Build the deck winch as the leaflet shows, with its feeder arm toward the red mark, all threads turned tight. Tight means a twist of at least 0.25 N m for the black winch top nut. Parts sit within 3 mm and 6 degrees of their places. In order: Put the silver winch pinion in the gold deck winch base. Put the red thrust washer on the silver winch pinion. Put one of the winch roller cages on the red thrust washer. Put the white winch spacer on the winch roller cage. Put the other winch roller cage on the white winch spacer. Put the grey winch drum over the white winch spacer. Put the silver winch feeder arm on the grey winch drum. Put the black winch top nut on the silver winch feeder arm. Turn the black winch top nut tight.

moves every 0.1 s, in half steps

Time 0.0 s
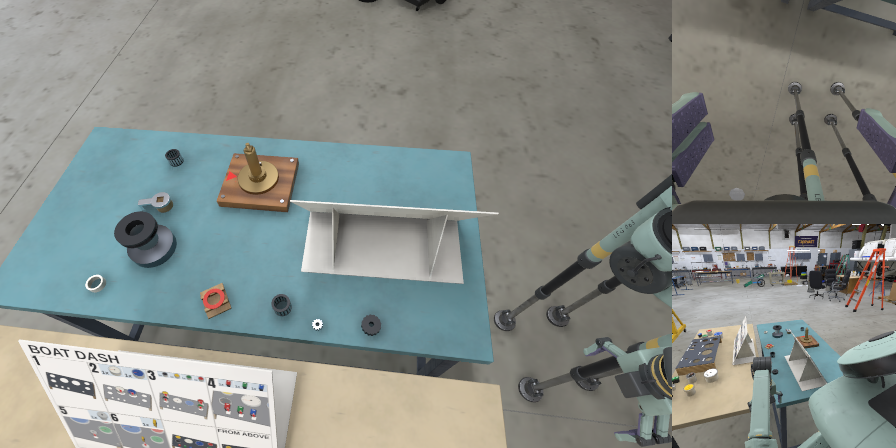C558 R614675270500600500488500599120e695650252

hold
Re494510494
Re485528486
Re479534483
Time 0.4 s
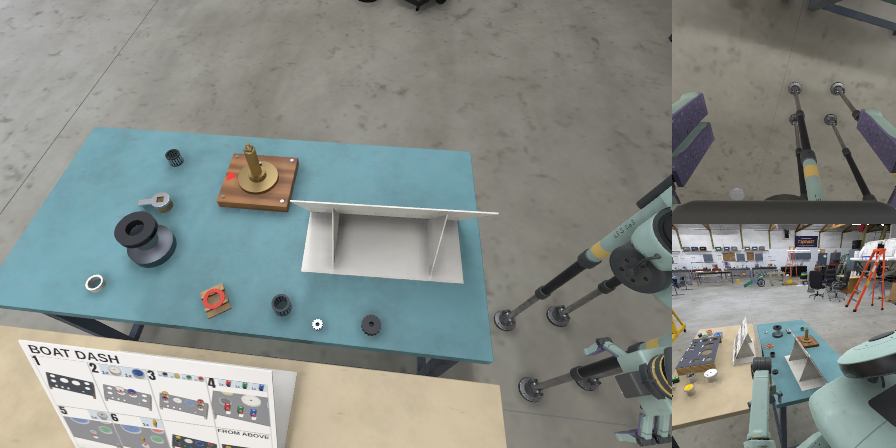C558 R614675269500600500488500599120e694652250

R499500506
R495498525499500503500e497490502
R489494548499500506500e508456516
R484490573500500507500e505438521
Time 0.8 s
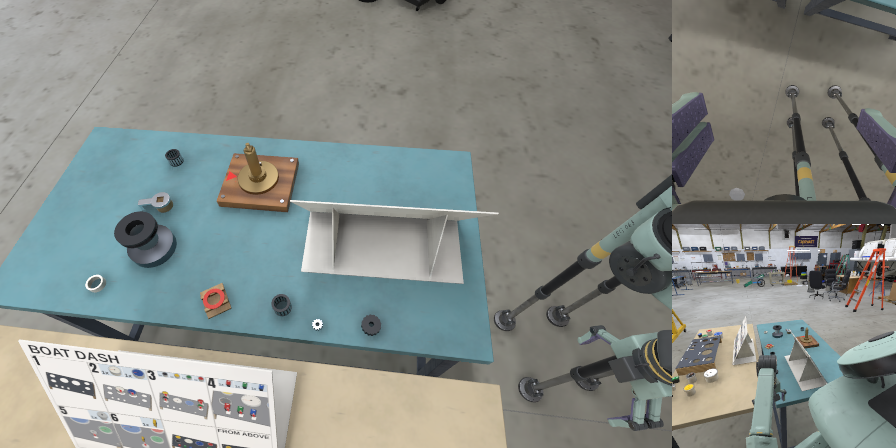C558 R613675276498600499488501599120e693651250

R480486591500500510500e488444515
R476486603500502510500e471452507
R476488608500502510500e457460500
R476488608501502512500e446464498
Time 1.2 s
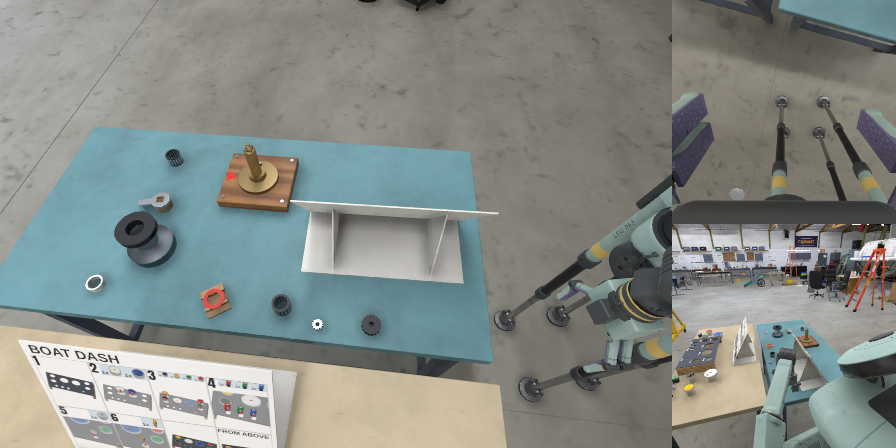C558 R608672298491600498489501599120e688639253

R476486608501502512500e425472493
R475486609502500511500e398486485
R475486609502500511500e370494487
R475486609501502512500e355494497
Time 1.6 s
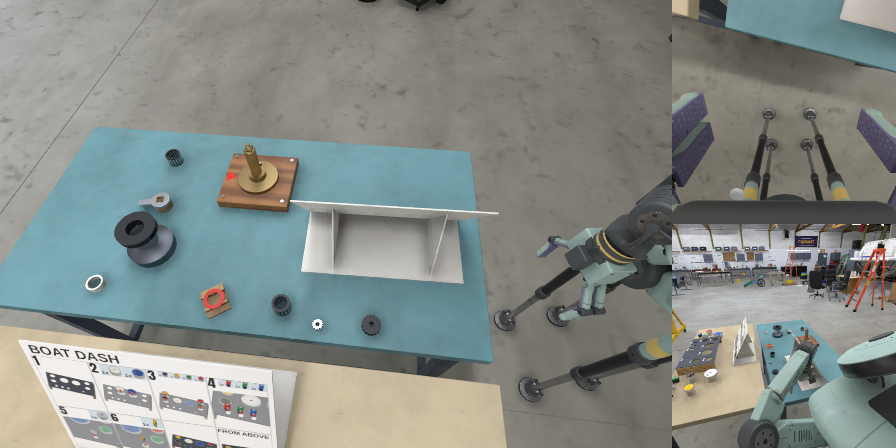C558 R603669320483598497489501599120e667634251

R476486611501502512500e361478517
R476486608501502512500e375466534
R476486611501502512500e377460550
R476486611501502512500e368470563
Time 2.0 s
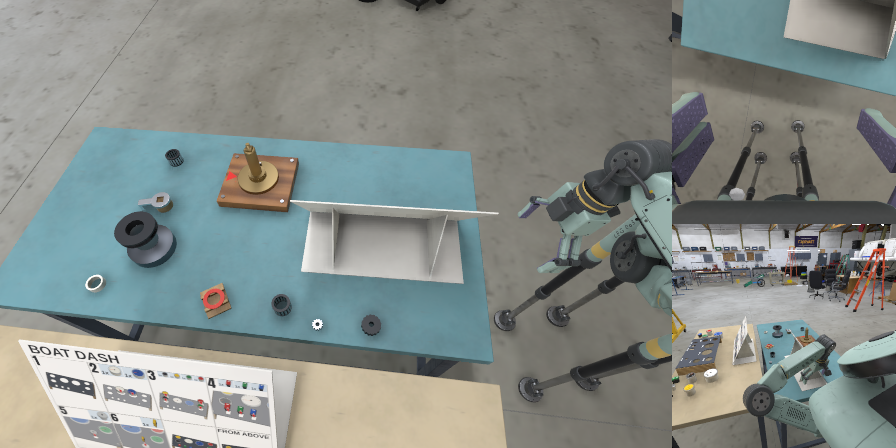C558 R598666343475597496490501600120e640627258

R476486611501500512500e362480574
R475486609501502512500e364488588
R475486609501502512500e375492597
R475486609501502512500e384498607
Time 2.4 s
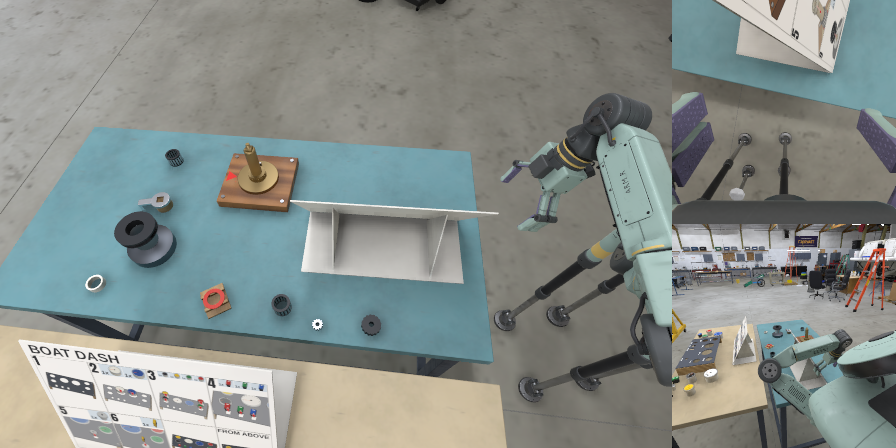C558 R593663366467594496491501600120e613623276

R476486608501502512500e406494612
R479488594501500512500e430498600
R483488582501500512500e450496587
R486492558e463504564
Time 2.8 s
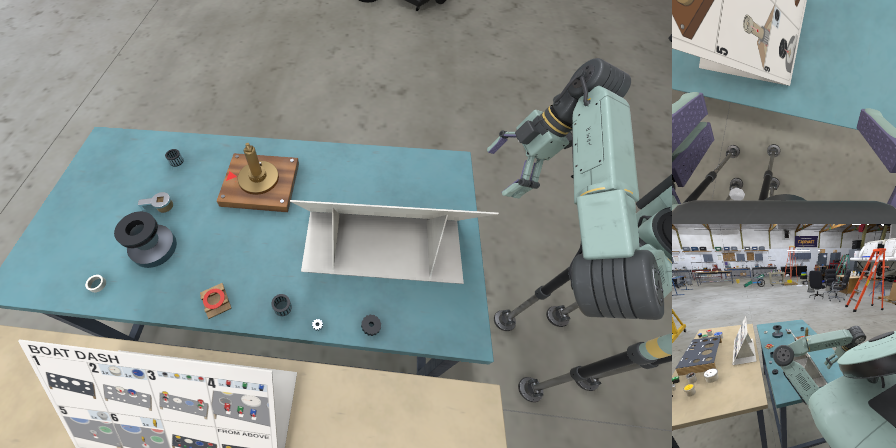C558 R589661384461592496491501600120e597622298

R491494537501502504500e469514543
R495498518e479514522
hold
R498500501501500502500
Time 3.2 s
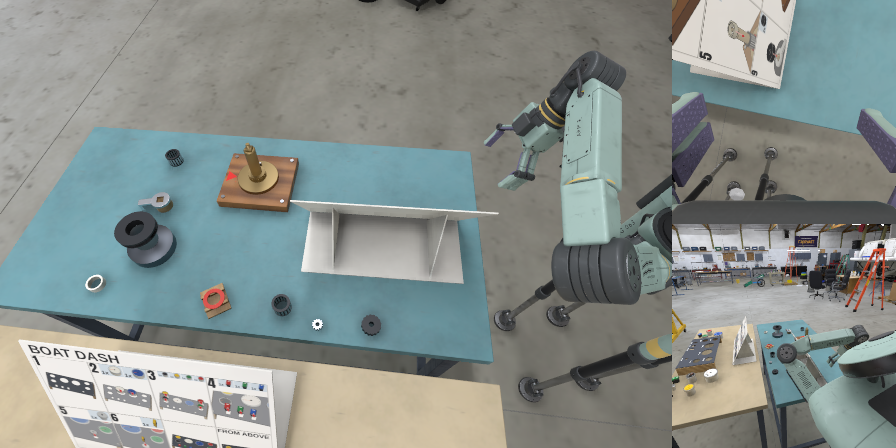C558 R588660388460591496491500600120e592624304

hold
R501500494500500500460
R504500473502500499460
R505500446501500497460
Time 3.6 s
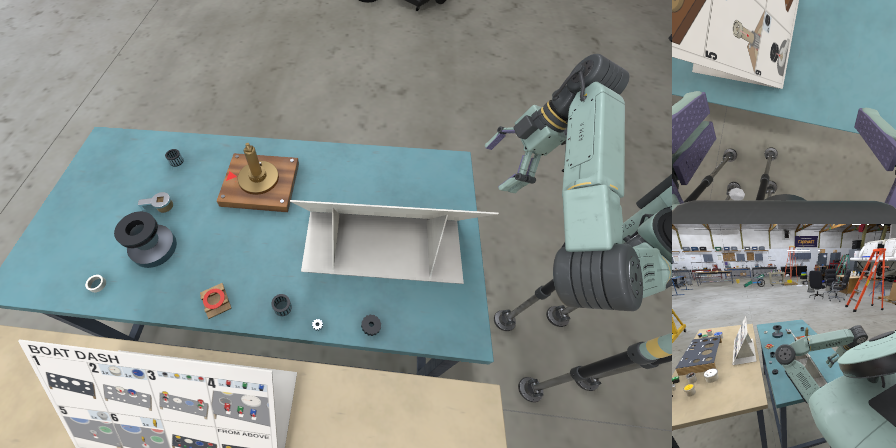C558 R589660384460591497491500600115e593625302

R506500419501500497460
R509500402499500496460
R511500391499500496460e552530392
R509500385499500496460e582520382
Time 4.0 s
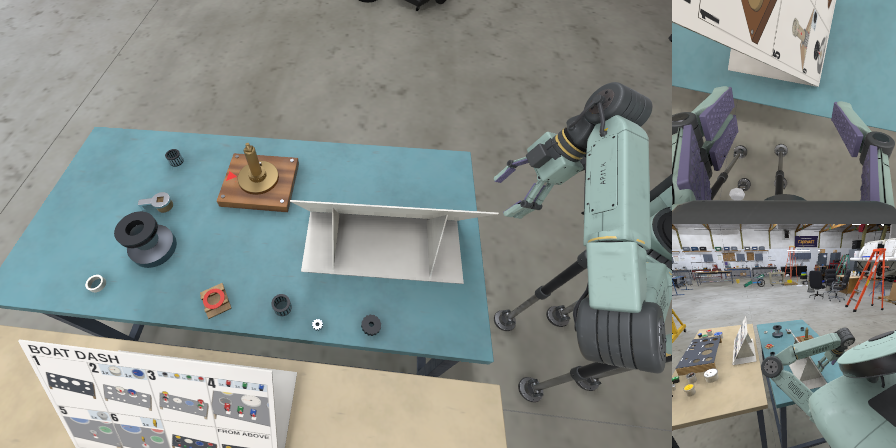C558 R590660364462592498492499600080e598632284

R509500385499498496465e608510381
R505504386498498494500e623512390
R494508388498500494500e617524406
R479512391500500493500e614530423
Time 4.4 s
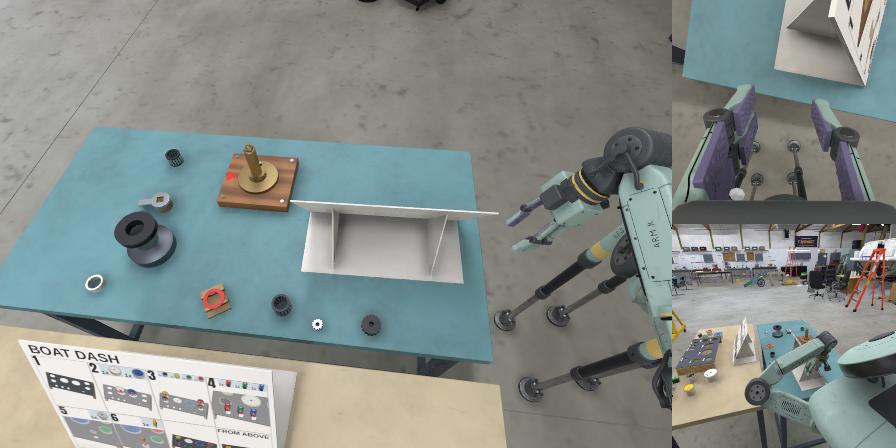C558 R590661340465594498492499600050e622636260

R458518403500500493500e600522444
R438526416498500494500e563526465
R420532436498500494500e529514483
R406538450499498496500e505504497
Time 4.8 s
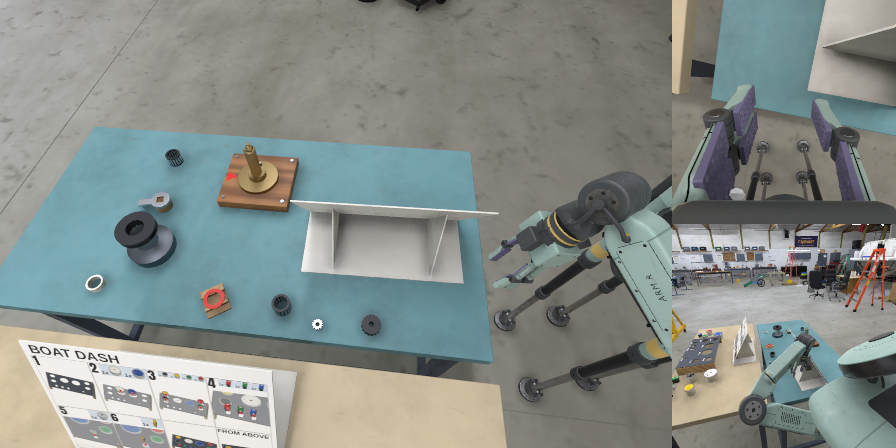C558 R577667324470595498492499600050e636642252

R398538467499498496500e478498507
R394540480
R392540486499500498500
R391542489499500498500
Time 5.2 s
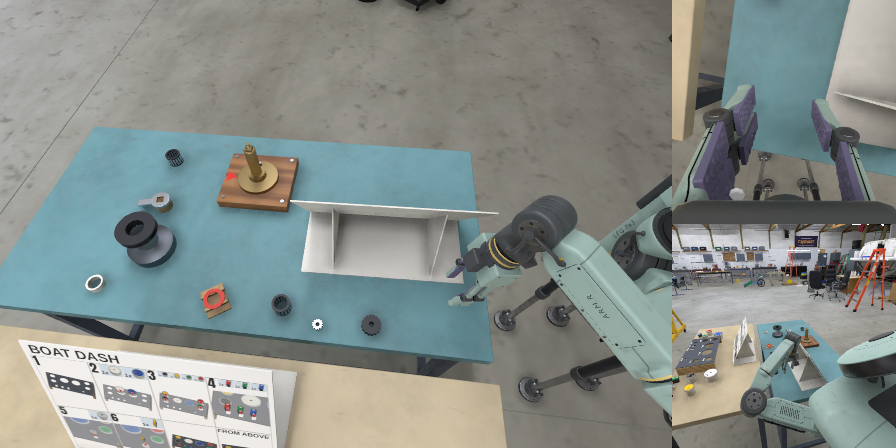C558 R555675319474596498491499600050e629643254

R392540491501500497500
R393540492501500497500
R392540491499500498500
R390542490499500498500
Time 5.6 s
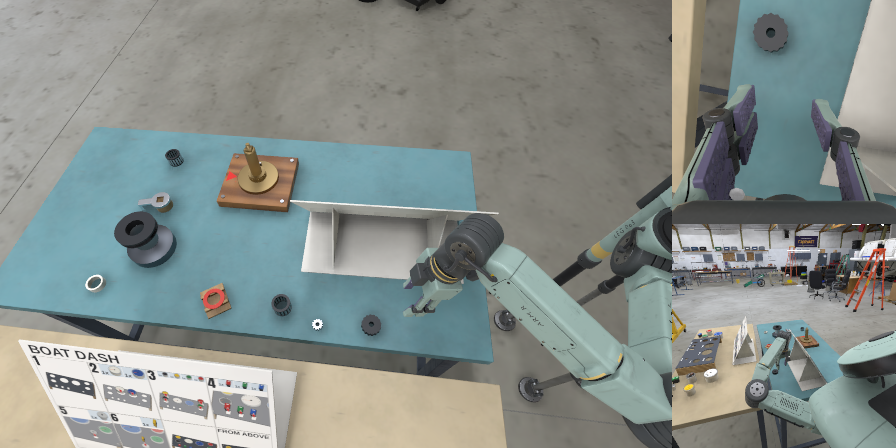C558 R533684316477597498492500600050e615647260

R391540492499500498500
R391540492499500498500
R392540491499500498500
R392542491501500497500
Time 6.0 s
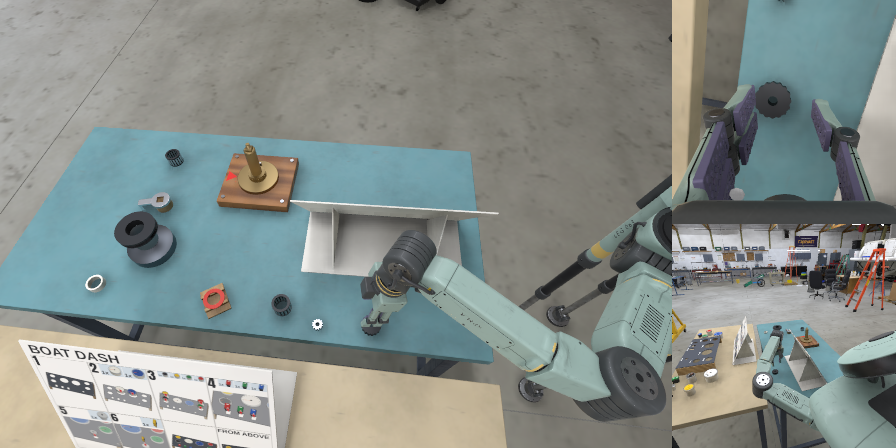C558 R511692314480598499492499600050e601651269

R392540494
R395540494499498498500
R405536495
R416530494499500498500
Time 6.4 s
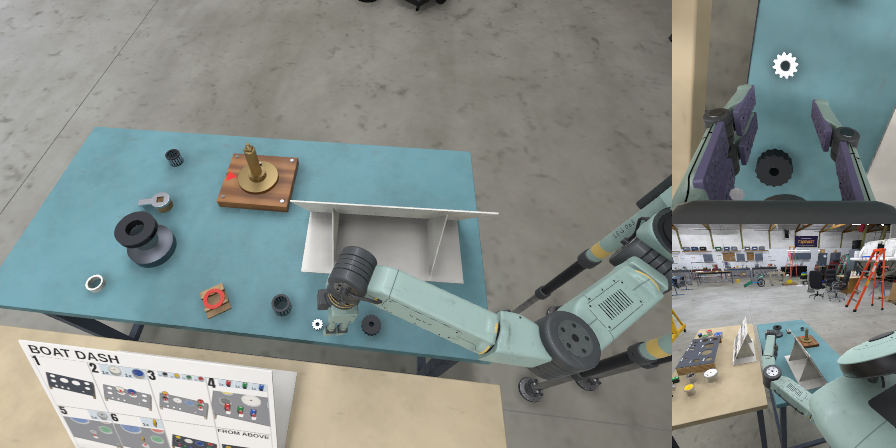C558 R490700311483599499491499600050e587656285

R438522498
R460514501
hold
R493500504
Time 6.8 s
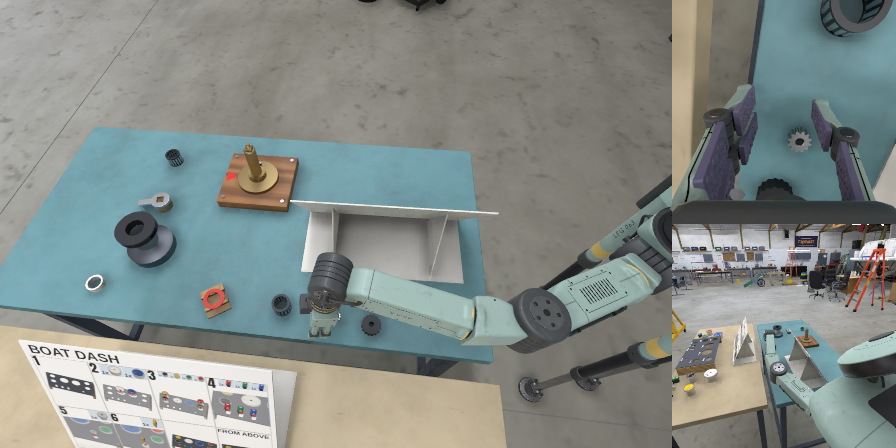C558 R483703311484599499492499600050e581658296

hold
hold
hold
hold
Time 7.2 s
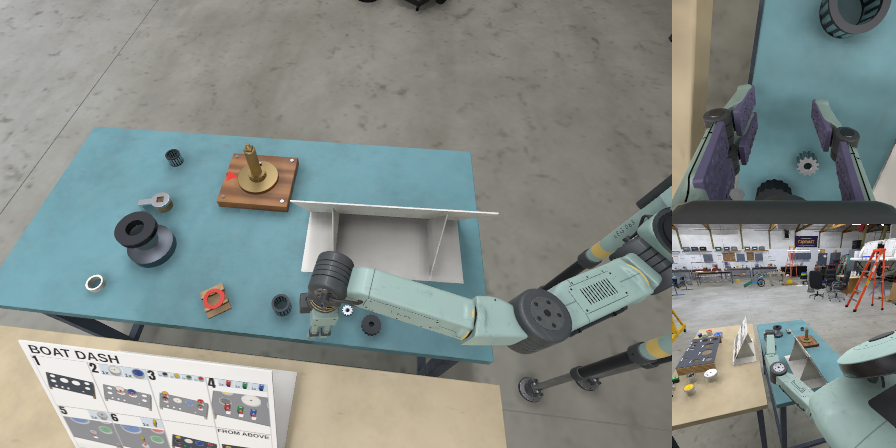C558 R483703311483599499492500600050e581658296

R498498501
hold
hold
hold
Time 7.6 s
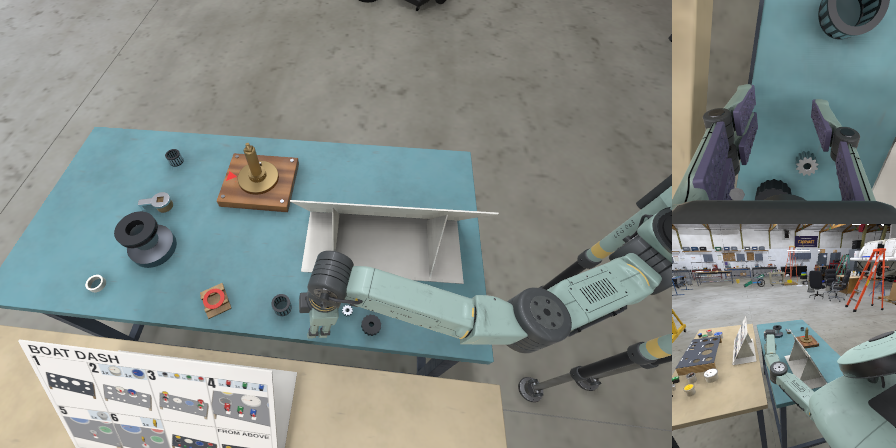C558 R483703311483599499492500600050e581658296

R514500507500504500500
R533500516500512500500
R549500522500518500500
R558500526500520500500
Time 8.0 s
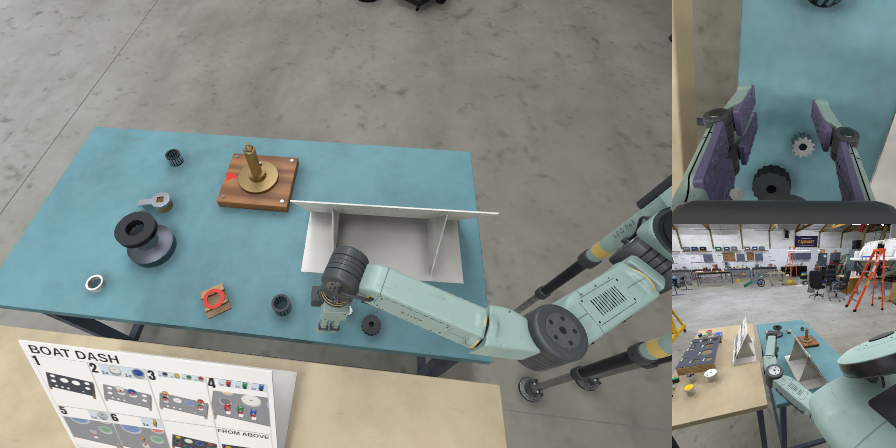C558 R490703315482598500501500600050e585658288

R558500526499520498500
R552500523501518497500
R538500517502514499500
R527500511502510499500
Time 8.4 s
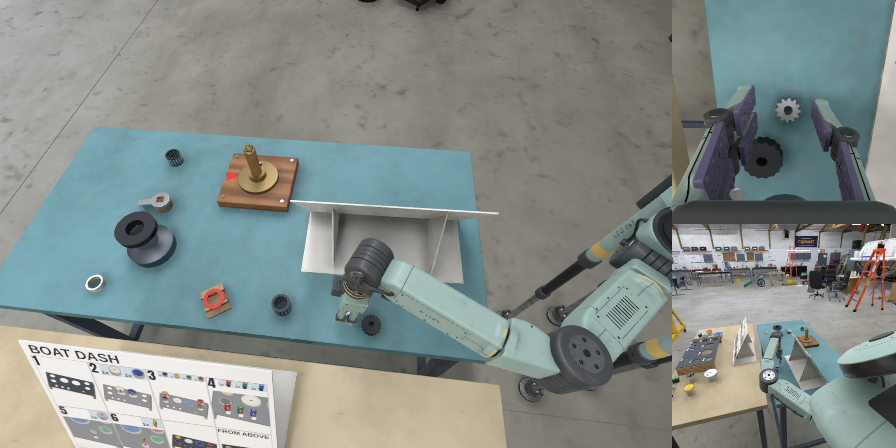C558 R500703319482598502512500599050e591658279

R513500505
hold
hold
hold
hold
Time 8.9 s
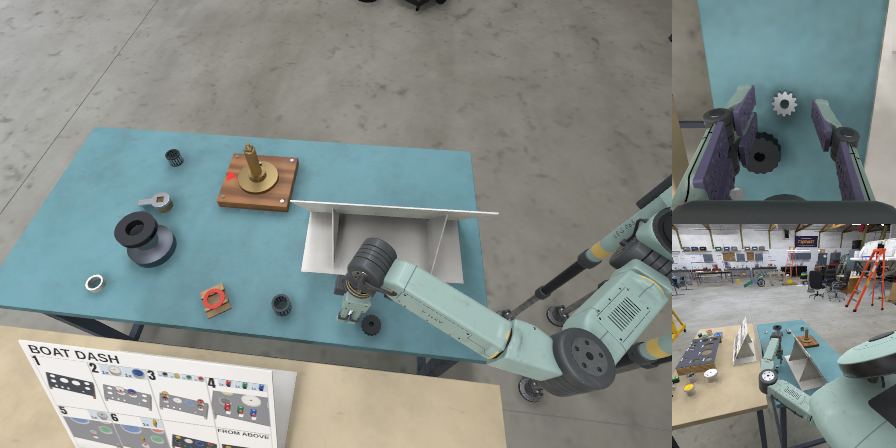C558 R501703319483599503514500599050e591658278

hold
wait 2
R502516499
R503530501
R503534501
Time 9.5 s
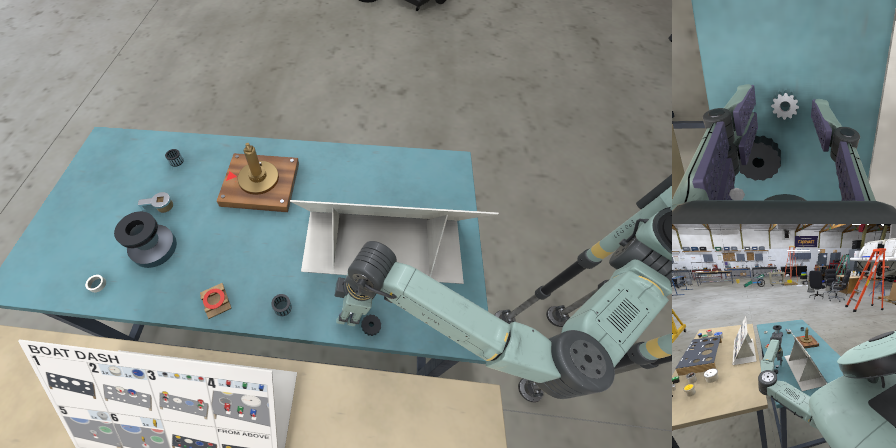C558 R501707319483599502513500599050e592659278

R501524502
R501512502
R500504500
hold
R500500500500500500470
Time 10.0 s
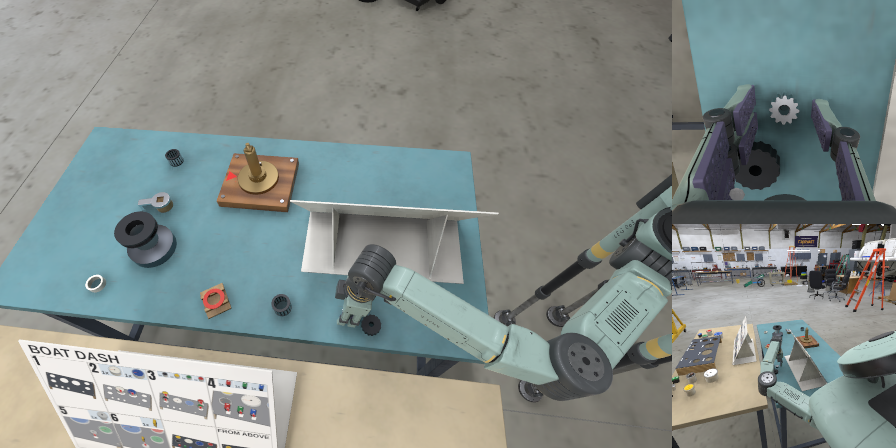C558 R502709319483599503514500599050e592661277

hold
R500500500
hold
hold
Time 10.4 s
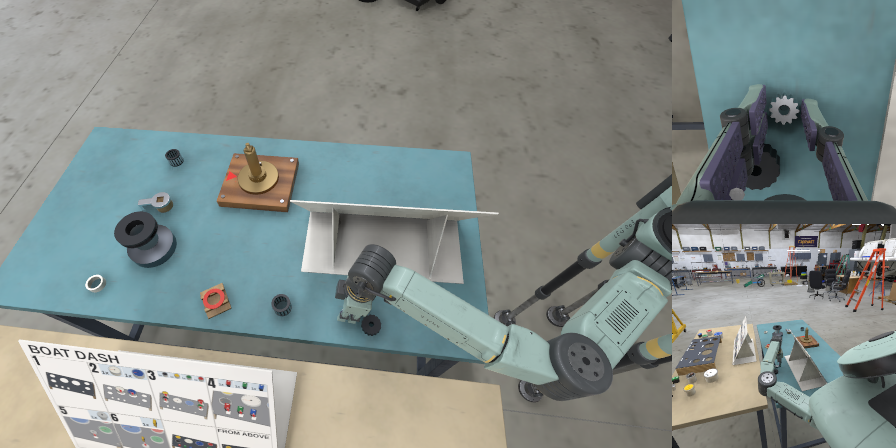C558 R502709319483599503514500599027e592661277

hold
hold
hold
R500500500500500500494
hold
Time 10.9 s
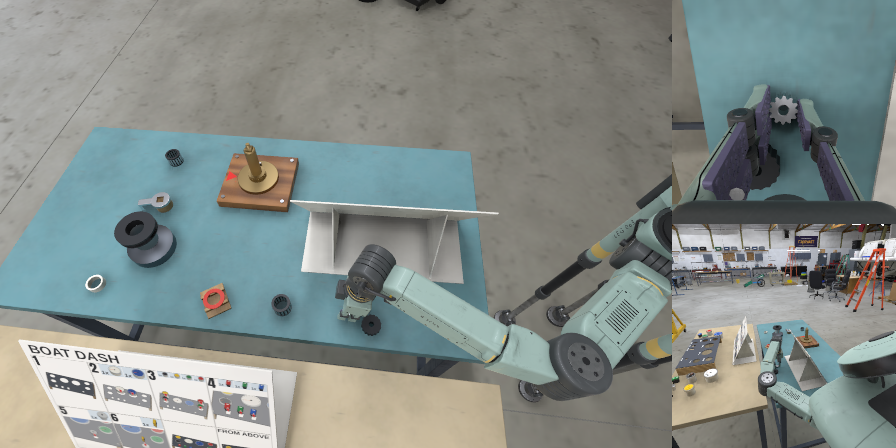C558 R502709319483599502514500599024e592661277

hold
hold
hold
R504478499
R511454495500498500500
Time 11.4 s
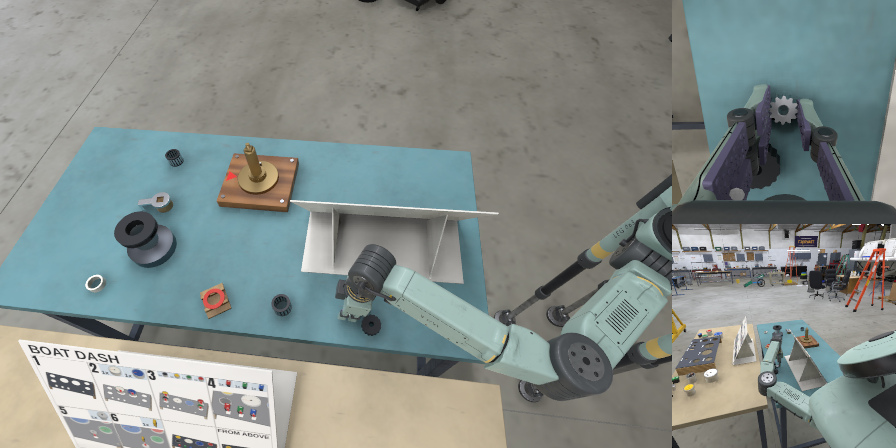C558 R502708319483599502514500599023e592660277

R539438483500494500500
R566440470500490500500
R585440462500488500500
R590444461501488497500
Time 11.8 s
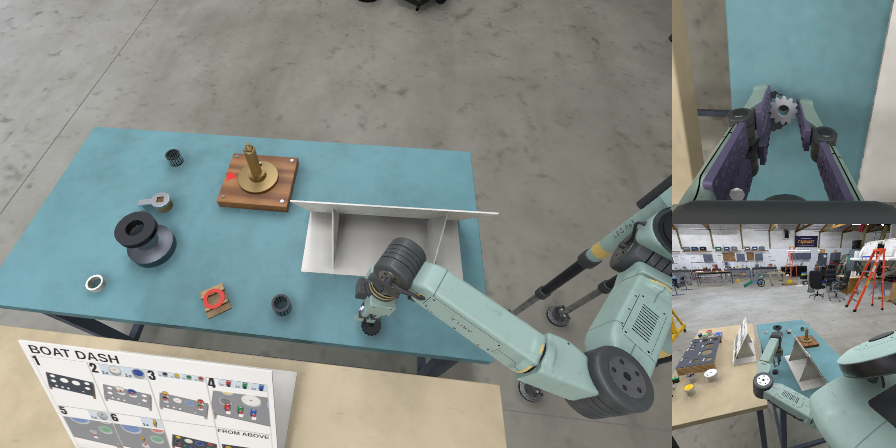C558 R514695314482598501507500600023e601653269

R591444460501488497500e567478450
R593444459501488497500
R593444459501488497500
R593444459501486497500
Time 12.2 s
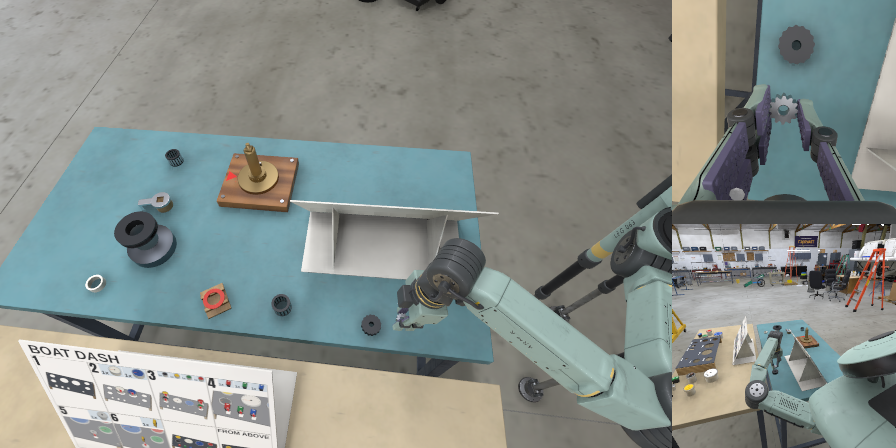C558 R533683306482598500499500600023e617648258

R593444459501486497500
R591444460501488497500
R591444460501488497500
R593444459502486499500
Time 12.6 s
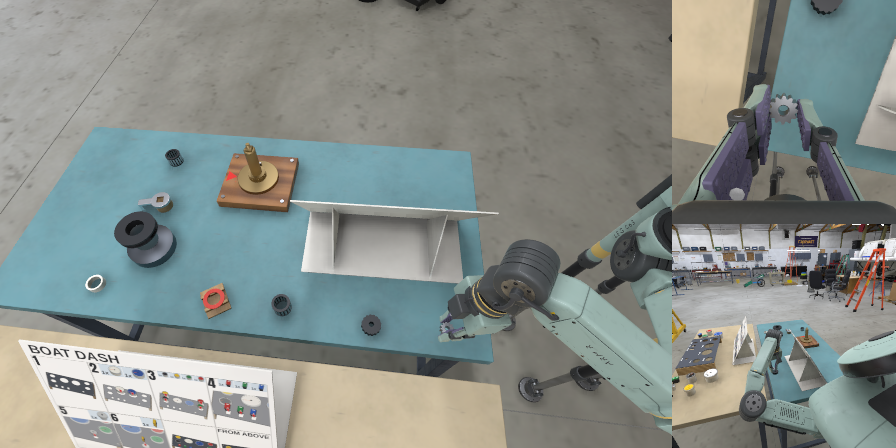C558 R552671297483598498489500599023e634644252

R593444459502486499500
R591446460501488497500
R583450463499488498500
R572456468499490498500e574472503
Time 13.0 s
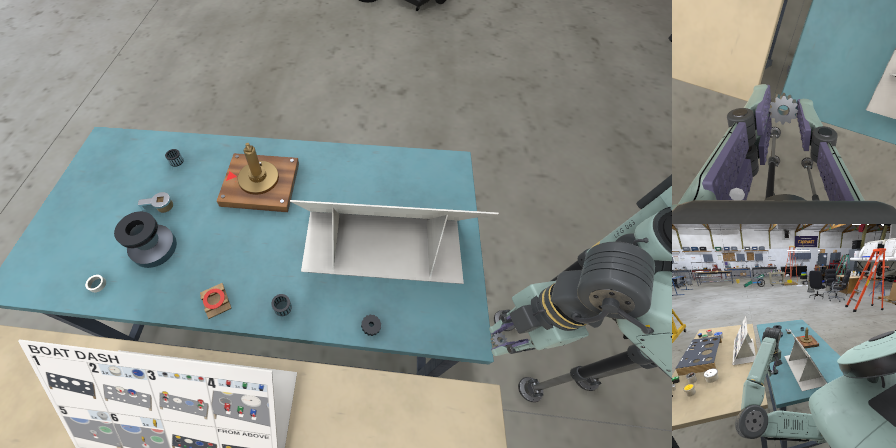C558 R571660289482598497480500598023e651641249

R554466476501492497500e570462511
R533478485e546472510
R516488492
R505496497500498500500
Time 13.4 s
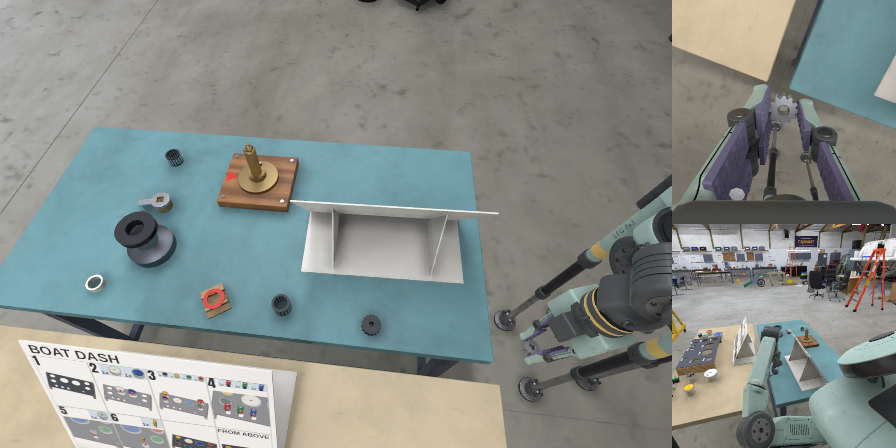C558 R579655285484599496476500597023e661636250

hold
hold
hold
Re488516493
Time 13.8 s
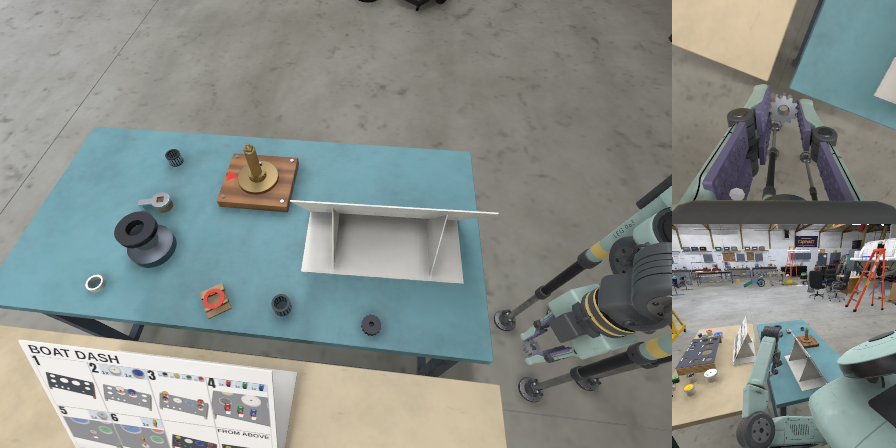C558 R579655285483599496475500597023e661635250

Re478526489
hold
hold
hold
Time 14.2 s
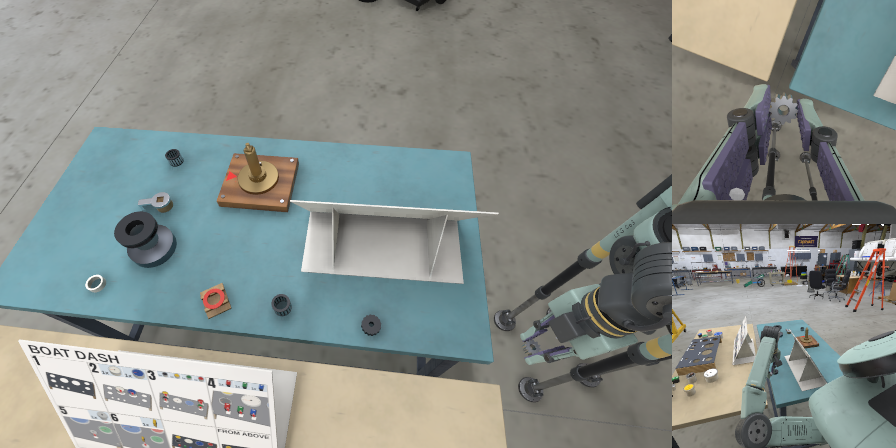C558 R579655285483599496475500597023e658639249

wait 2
B500499500
B499497501
B499495502
B499493502
